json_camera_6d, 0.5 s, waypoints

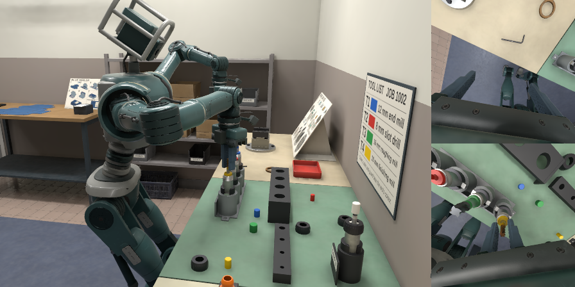R 39 66 1054, 0 96 27, 63 22 -74, 20. L 17 -136 1512, 0 96 27, 3 27 -96, 110. Base. Camera 512, 0 -96 -27
{"right": {"position": [0.039, 0.066, 1.054], "rotation": [0.775, -0.170, 0.608, 0.632, 0.215, -0.745], "gripper": 0.020}, "left": {"position": [0.017, -0.136, 1.512], "rotation": [1.000, -0.007, 0.025, 0.026, 0.273, -0.962], "gripper": 0.110}, "base": [0.000, 0.000, 0.000]}

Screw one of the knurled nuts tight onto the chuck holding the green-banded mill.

{"right": {"position": [0.042, 0.033, 1.043], "rotation": [0.770, -0.172, 0.615, 0.638, 0.215, -0.739], "gripper": 0.020}, "left": {"position": [0.017, -0.136, 1.512], "rotation": [1.000, -0.007, 0.025, 0.026, 0.273, -0.962], "gripper": 0.110}, "base": [0.000, 0.000, 0.000]}
